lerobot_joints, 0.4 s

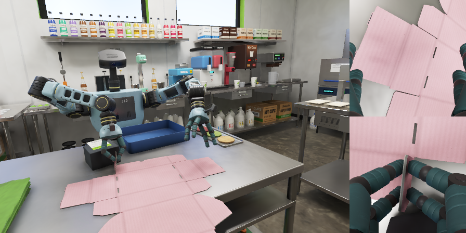R joints 125 27 -123 95 -81 62 -28, 573 -112 53, 40 0 -92, 0 -100 0, 0, tips 19 -8 130, 19 6 128, -19 4 127, -19 -9 131. L joints 118 38 -120 73 -68 46 -41, 692 207 103, 58 -28 -77, 20 -86 47, 112, tips 19 66 131, 19 -66 131, -19 -66 131, -19 66 131. Torso joints 569. Base. Camera 1343 -209 390, -88 41 -24, 43 90 -5
{"right_j1.pos": 125.1, "right_j2.pos": 27.2, "right_j3.pos": -122.6, "right_j4.pos": 94.7, "right_j5.pos": -81.3, "right_j6.pos": 62.2, "right_j7.pos": -27.6, "right_grip.pos": 0, "right_thumb_x.pos": 18.6, "right_thumb_y.pos": -7.6, "right_thumb_z.pos": 130.3, "right_index_x.pos": 18.6, "right_index_y.pos": 6.3, "right_index_z.pos": 127.6, "right_middle_x.pos": -18.6, "right_middle_y.pos": 4.3, "right_middle_z.pos": 127.1, "right_ring_x.pos": -18.6, "right_ring_y.pos": -9.5, "right_ring_z.pos": 130.8, "left_j1.pos": 118.0, "left_j2.pos": 38.4, "left_j3.pos": -119.8, "left_j4.pos": 72.7, "left_j5.pos": -67.8, "left_j6.pos": 45.8, "left_j7.pos": -40.8, "left_grip.pos": 100, "left_thumb_x.pos": 18.6, "left_thumb_y.pos": 66.1, "left_thumb_z.pos": 131.1, "left_index_x.pos": 18.6, "left_index_y.pos": -66.1, "left_index_z.pos": 131.0, "left_middle_x.pos": -18.6, "left_middle_y.pos": -65.9, "left_middle_z.pos": 131.3, "left_ring_x.pos": -18.6, "left_ring_y.pos": 66.4, "left_ring_z.pos": 131.3, "t1.pos": 569.1, "forward.pos": 0.0, "left.pos": 0.0, "turn_left.pos": 0.0}

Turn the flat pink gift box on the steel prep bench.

{"right_j1.pos": 124.8, "right_j2.pos": 27.2, "right_j3.pos": -122.3, "right_j4.pos": 94.5, "right_j5.pos": -81.2, "right_j6.pos": 62.0, "right_j7.pos": -28.8, "right_grip.pos": 0, "right_thumb_x.pos": 18.7, "right_thumb_y.pos": 4.9, "right_thumb_z.pos": 123.9, "right_index_x.pos": 18.6, "right_index_y.pos": -8.9, "right_index_z.pos": 120.3, "right_middle_x.pos": -18.6, "right_middle_y.pos": -10.0, "right_middle_z.pos": 119.9, "right_ring_x.pos": -18.6, "right_ring_y.pos": 12.5, "right_ring_z.pos": 119.4, "left_j1.pos": 116.1, "left_j2.pos": 40.4, "left_j3.pos": -119.9, "left_j4.pos": 73.1, "left_j5.pos": -67.6, "left_j6.pos": 38.2, "left_j7.pos": -30.5, "left_grip.pos": 78, "left_thumb_x.pos": 18.6, "left_thumb_y.pos": 50.5, "left_thumb_z.pos": 131.3, "left_index_x.pos": 18.6, "left_index_y.pos": -51.1, "left_index_z.pos": 131.3, "left_middle_x.pos": -18.6, "left_middle_y.pos": -52.0, "left_middle_z.pos": 131.5, "left_ring_x.pos": -18.6, "left_ring_y.pos": 52.6, "left_ring_z.pos": 131.5, "t1.pos": 569.1, "forward.pos": -0.1, "left.pos": -0.1, "turn_left.pos": 0.0}
